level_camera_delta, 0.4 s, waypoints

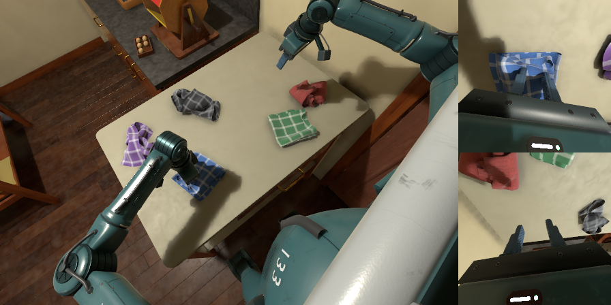R 136 503 563, -24 94 25, -72 0 -69, 45. L -194 655 236, -5 100 -2, -62 -2 78, 32. Base. Camera 1505, -8 90 43, 100 9 0

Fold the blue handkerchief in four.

R500500500 L494490491504493495497 B500500500
